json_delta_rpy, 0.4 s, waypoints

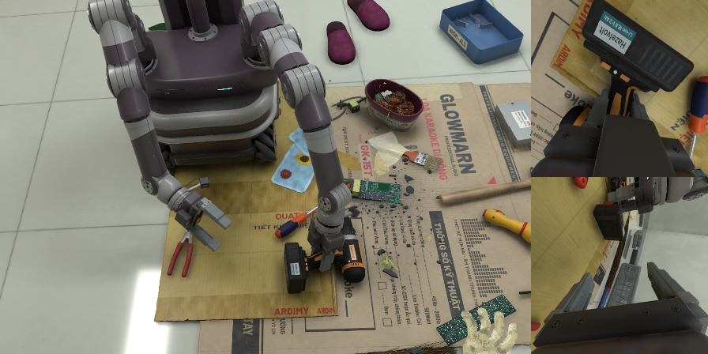R 541 50 143, 60 74 -31, -3 41 91, 94. L 566 305 40, 19 -17 -97, -89 -44 -9, 38. Camera 1331 279 1335, -63 -7 -77, -1 100 -9

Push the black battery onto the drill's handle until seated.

{"right": {"position": {"x": -0.8, "y": 0.3, "z": 4.6}, "rotation": {"roll": 0.0, "pitch": 0.0, "yaw": -0.1}}, "left": {"position": {"x": 0.6, "y": -0.2, "z": 0.6}, "grip": 0.30}}
